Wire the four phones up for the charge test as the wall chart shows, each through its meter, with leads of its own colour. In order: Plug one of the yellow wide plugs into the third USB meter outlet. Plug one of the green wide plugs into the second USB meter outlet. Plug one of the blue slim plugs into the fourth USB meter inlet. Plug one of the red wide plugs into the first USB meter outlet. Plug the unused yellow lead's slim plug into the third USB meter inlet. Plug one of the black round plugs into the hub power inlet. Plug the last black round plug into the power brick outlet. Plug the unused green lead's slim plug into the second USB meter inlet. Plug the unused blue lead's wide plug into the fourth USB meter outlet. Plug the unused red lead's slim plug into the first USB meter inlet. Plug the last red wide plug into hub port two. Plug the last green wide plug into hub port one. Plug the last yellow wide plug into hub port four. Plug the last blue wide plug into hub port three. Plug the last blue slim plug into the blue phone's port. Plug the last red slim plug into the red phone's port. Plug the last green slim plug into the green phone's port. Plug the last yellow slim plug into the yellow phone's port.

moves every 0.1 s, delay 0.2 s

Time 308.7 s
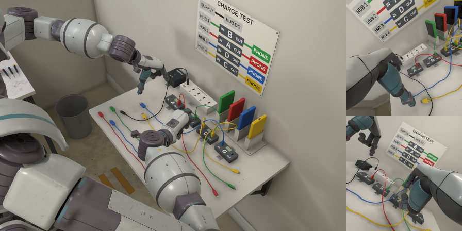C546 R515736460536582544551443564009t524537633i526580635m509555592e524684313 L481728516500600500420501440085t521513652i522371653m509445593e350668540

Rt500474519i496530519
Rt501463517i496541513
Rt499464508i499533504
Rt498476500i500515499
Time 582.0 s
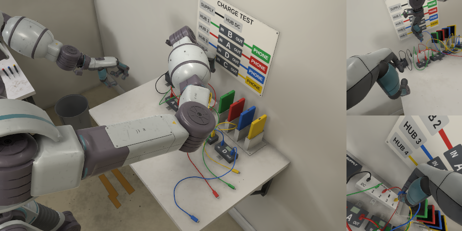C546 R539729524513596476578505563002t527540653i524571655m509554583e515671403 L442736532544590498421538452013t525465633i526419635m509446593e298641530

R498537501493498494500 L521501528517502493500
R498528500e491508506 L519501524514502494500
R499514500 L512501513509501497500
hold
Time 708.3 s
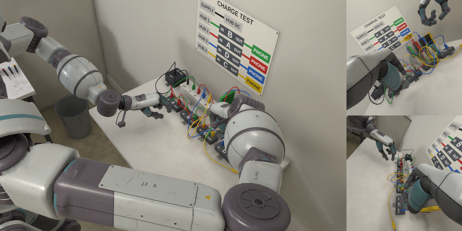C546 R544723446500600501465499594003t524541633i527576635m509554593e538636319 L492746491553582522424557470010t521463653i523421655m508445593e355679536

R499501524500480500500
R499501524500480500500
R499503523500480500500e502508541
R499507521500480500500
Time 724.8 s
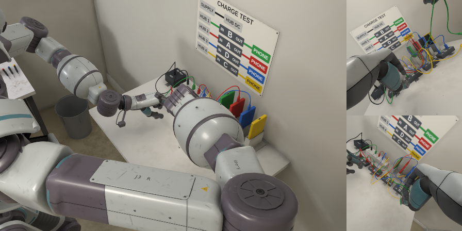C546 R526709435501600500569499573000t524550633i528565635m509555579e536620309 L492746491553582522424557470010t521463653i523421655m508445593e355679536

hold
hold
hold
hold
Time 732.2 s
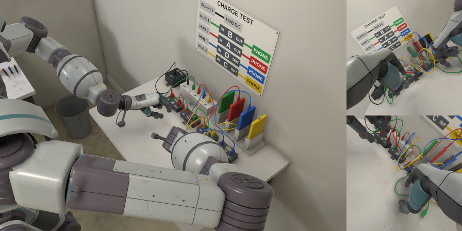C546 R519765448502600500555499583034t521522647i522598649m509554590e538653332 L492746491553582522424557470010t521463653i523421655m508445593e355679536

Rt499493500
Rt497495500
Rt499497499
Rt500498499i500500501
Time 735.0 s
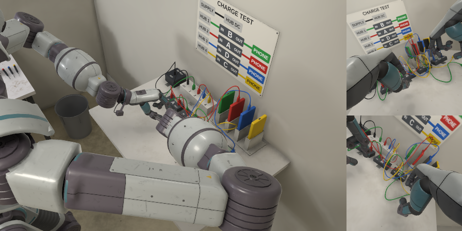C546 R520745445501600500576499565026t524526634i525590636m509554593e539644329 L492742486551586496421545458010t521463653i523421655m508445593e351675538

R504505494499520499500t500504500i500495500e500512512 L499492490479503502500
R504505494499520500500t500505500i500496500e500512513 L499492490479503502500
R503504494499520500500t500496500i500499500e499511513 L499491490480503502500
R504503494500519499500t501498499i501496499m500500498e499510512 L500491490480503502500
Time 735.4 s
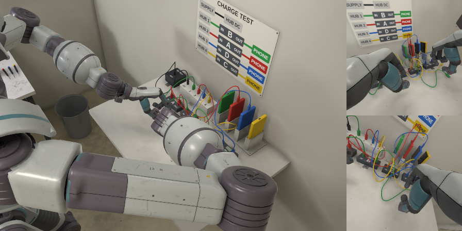C546 R522747443501600500591499542013t524534633i526580635m509554593e539648333 L491738480548583470418529450010t521463653i523421655m508445593e349670539

R504504494500519499500t500499500i500499500m500500501e498510513 L500492489480503502500
R503506494499519500500t500504500m500500501e498512513 L499493489480503503500
R504504495500520500500t500504500e498511513 L499492490480503502500
R504504494500520500500 L499493489480503502500
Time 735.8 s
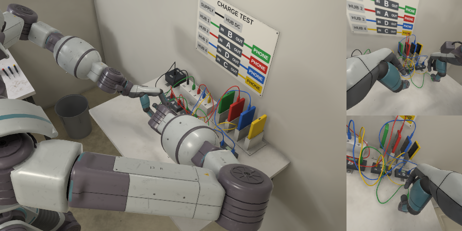C546 R523749440501600500599499516012t524533633i526578635m509554593e538653337 L491734475544572446416512448010t521463653i523421655m508445593e347667540

R503505494499520499500i501497499m500500499 L499495489481503502500
R504503495499519499500i500499500m500501500 L500495494488502501500
R504504494499519500500 L500498498
R504504494500519500500t500502500i500502500e497509509
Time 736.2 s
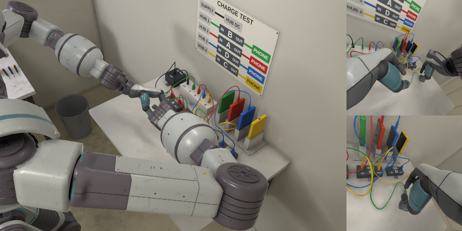C546 R525750438501600500599499487008t525537633i527577635m509554593e538657341 L491731470540556427413497450010t521463653i523421655m508445593e348665541

R504504494500519500500i500501500e497509510
R504504494499520500500m500499500e497510509
R504505493499520500500e497512508
R504504495500519499500
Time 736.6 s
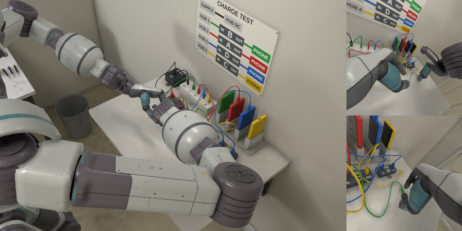C546 R527752435501600500591499458008t525538633i526578635m509555593e536663345 L491731469539555426413496450010t521463653i523421655m508445593e348664541

R504505494500519500500
R504504494499519500500
R504504494499519500500
R504504494500519500500e496509504
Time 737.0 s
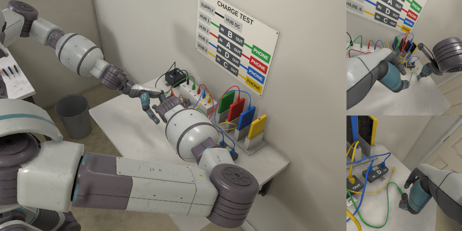C546 R529754432501600500575499434007t525538633i526578635m509554593e535668346 L491730469539555426413496450010t521463653i523421655m508445593e348664541

R504504494500520500500e497508503
R504503494500520500500
R503505494500519500500
R505504494500519500500
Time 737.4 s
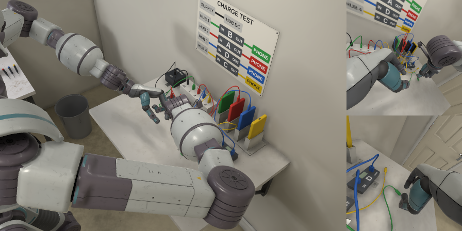C546 R530755430501600500557499418007t525538633i526578635m509554593e533671347 L491730469539555426413496450010t521463653i523421655m508445593e348664541

R505504495500518500500
R503503496499511500500
hold
R500500500500500500500
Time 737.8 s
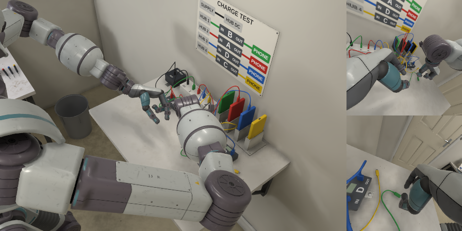C546 R532757427501600499533499406007t525538633i526578635m509554593e531676347 L491731469539555426413496450010t521463653i523421655m508445593e348664541

hold
hold
hold
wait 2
R500499500
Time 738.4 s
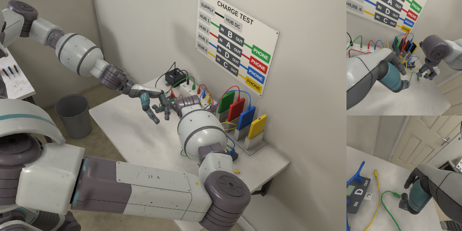C546 R532757427501600499533499406007t525538633i526578635m509554593e531676347 L491730469539555426413496450010t521463653i523421655m508445593e348664541

hold
hold
hold
R499511501500502501500e495510501 L503502500496499507500
R498521502501503501500e491520501 L506503500492498513500
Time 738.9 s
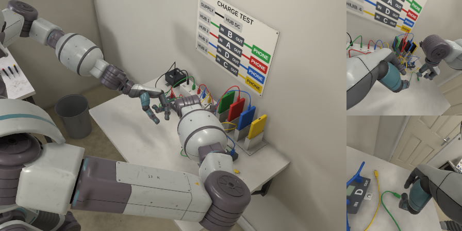C546 R532757427501600499533499406007t525538633i526578635m509554593e532676347 L491730469539555426413496450010t521463653i523421655m508445593e348664541

R498525501e491521502 L510503501491498517500
R500522500500501499500 L509505501491498518500
R500515500500501499500 L509503500492498517500
R499511500 L507504501492497517500
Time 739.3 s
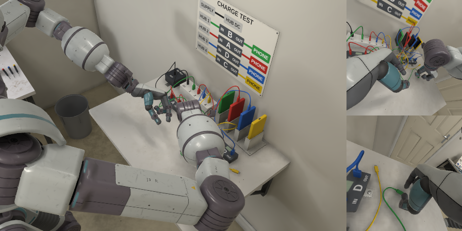C546 R531766428500600500530500405007t525538633i526578635m509554593e528683348 L493732469531552420418472450010t521463653i523421655m508445593e362649545

R499506500 L507504500493498517500
L507504501493498516500
L512504503496497512500e544460489
L511505503498497509500e501512500
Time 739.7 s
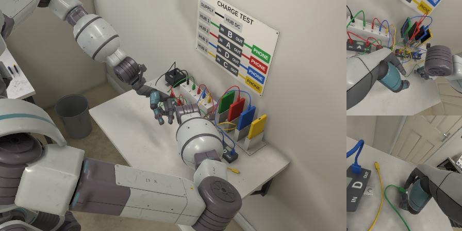C546 R531768428501600500530499405007t525538633i526578635m509554593e528685348 L496733469523547415429449452010t521463653i523421655m508445593e384625543

L501503500497499508500e473545508
L496498502496501508500e473539507
L498498502496500507500e488521502
L505500500495499508500
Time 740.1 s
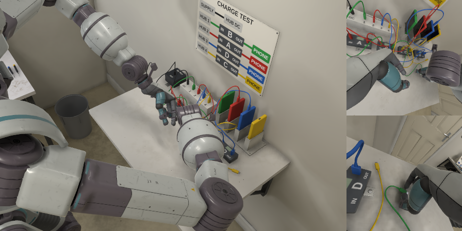C546 R531769428500600500530500405007t525538633i526578635m509554593e528685348 L498734469520547414436440452010t521463653i523421655m508445593e383631543

L508504499493498512500
L508506499492497515500
L508505501491497516500
L506503502493498513500
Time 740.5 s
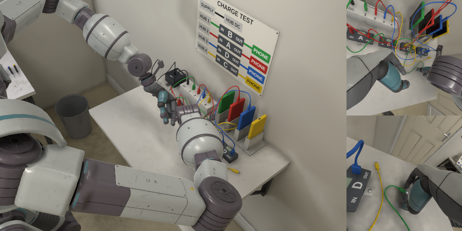C546 R531769428500600500530500405007t525538633i526578635m509554593e528685348 L500735469515541410448425458010t521463653i523421655m508445593e383639543

hold
hold
L500499499500500500500
hold
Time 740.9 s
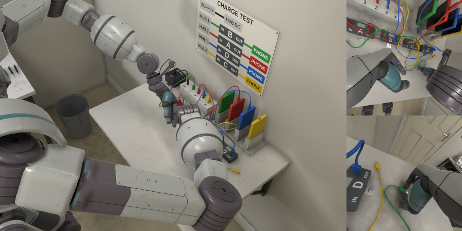C546 R531769428500600500530500405007t525538633i526578635m509554593e528685348 L501736469512536408458417462010t521463653i523421655m508445593e386642542

hold
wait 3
R501500500
R502500501
hold
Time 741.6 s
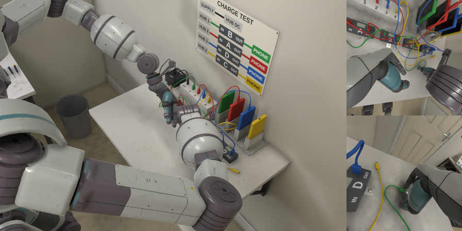C546 R531769428500600500530500405007t525538633i526578635m509554593e528684348 L501736469512536408458417462010t521463653i523421655m508445593e386642542

hold
hold
hold
hold
Rt499503500i500497500
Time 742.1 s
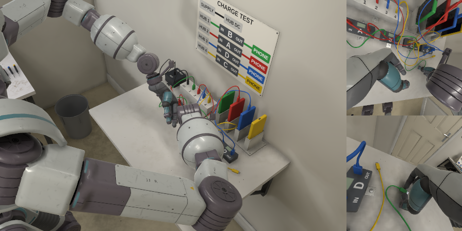C546 R532769428500600500530500405007t525538633i526578635m509554593e528684348 L501736469512536408458417462010t521463653i523421655m508445593e386642542

Rt499504500i500495500
Rt500504500
Rt500503500i500495500
Rt500503500i500495500
Rt500503500i501495500
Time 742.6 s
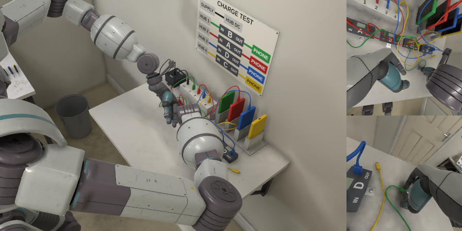C546 R532769428500600500530500405001t524542633i527574635m509554593e528684348 L501736469512536408458417462010t521463653i523421655m508445593e386642542

Rt500499500i500499500
Rt501502498i501498498m500500498
R500498499500499500500m500500497
R501493499500498499500t501505498i501496498m500500496
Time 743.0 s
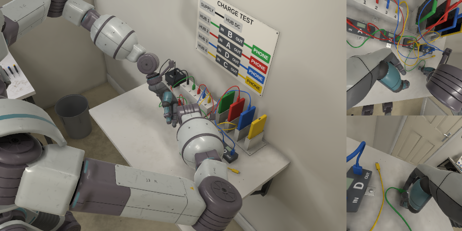C546 R532768428500600500530500405000t524543634i527570636m509554593e528684348 L501736469512536408458417462010t521463653i523421655m508445593e386642542

R502490498500494497500i500496499m500500496
R502491496501488494500t500506498m500500496
R501494494501484492500i501495498m500500496 L500500500
R502495494501482491500t501507497i501494498m500500496
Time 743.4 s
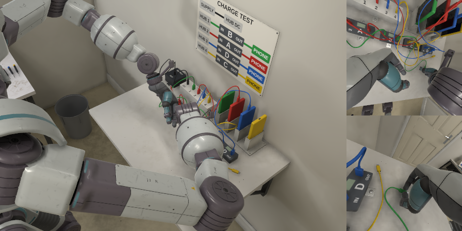C546 R532765427504600500538499408000t524543633i527570635m509554587e529682346 L501736469512536408458417462010t521463653i523421655m508445593e386642542

R502495494501482491500t501508496i501494497m500500497e506486489
R503495494501482491500t501509496i501493497m500501497
R503495494501482491500
R502495493501482492500t501510495m500501497
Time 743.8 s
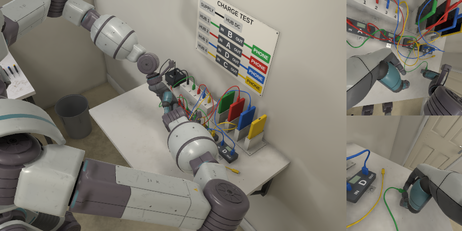C546 R533764425515599504557494418000t524543634i527569635m509554583e531679343 L501736469512536408458417462010t521463653i523421655m508445593e386642542

R502495493501483492500
R503495493501483491500e505487486
R503496493501482491500e505486485
R503496493501482491500e503487483
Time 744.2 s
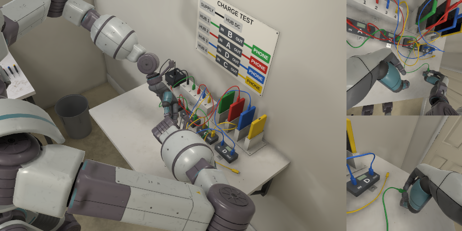C546 R535761423525596510575487435000t524543634i527569635m509555580e532674337 L501736469512536408458417462010t521463653i523421655m508445593e386642542

R503495493501482491500e502488481
R503495493502482491500e502488480
R503497492501483492500e501489478 L505503493e510499498
R504496493501483492500e497496472 L516504482e524499493
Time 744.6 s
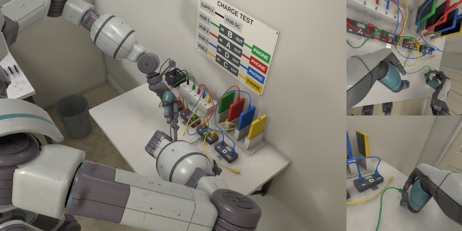C546 R537759420534592519588476459000t524543634i527569635m509555580e534667328 L501736469512536408458417462010t521463653i523421655m508445593e386642542

R505495493502482491500e494498467 L527505472e536500488
R504498491502482491500 L532510465e543504485
R504497492502482491500e494495467 L535510463e545504483
R504495493502482492500e491498462 L535509463e545504480
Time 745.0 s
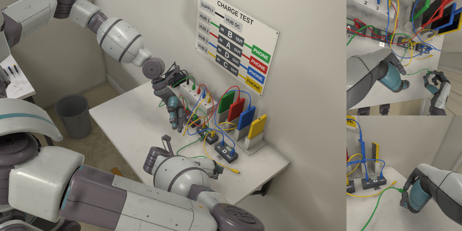C546 R539757418539587529592465481000t524543634i527569635m509555580e533665317 L510738459512536407458417463010t521463653i523421655m508445593e398643538

R504496492502482492500 L534509464e544505478
R505495492502482491500 L533508464e542505477
R505495493502481491500e490491467 L534508463e541505475
R505497493502482492500e486495462 L534510463e540506473
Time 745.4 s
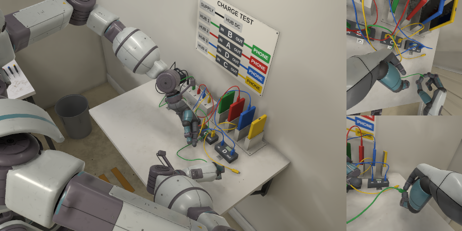C546 R540755416540583539590456501000t524543634i527569635m509555580e530664306 L523741446511536407458417463010t521463653i523421655m508445593e412645532

R506496492502482492500 L531508467e536506474
R506496492502482491500 L525506473e528504478
R504497493501485493500 L516505482
R502498497501492497500 L508502492
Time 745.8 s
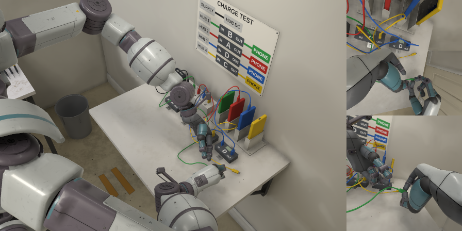C546 R542753414539577550580445522000t524543634i527569635m509555580e526661294 L536744432511536407458417463010t521463653i523421655m508445593e428648521

hold
hold
hold
hold
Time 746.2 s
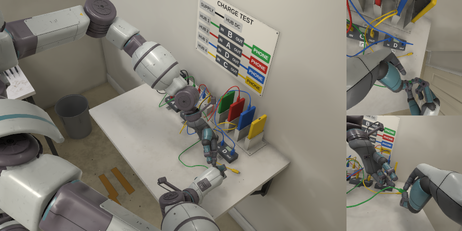C546 R542752413537575555575441530000t524543634i527569635m509555580e524658288 L539745429512536408458417462010t521463653i523421655m508445593e433649517

hold
hold
hold
hold
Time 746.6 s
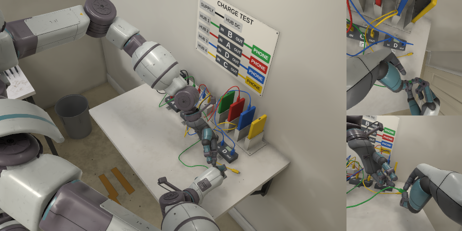C546 R543752412537575555575441530000t524543634i527569635m509555580e524658288 L539745429512536408458417462010t521463653i523421655m508445593e433649517

hold
hold
R501502500497498506500 L499502499504501494500
R501504500493497512500 L497502499507502488500
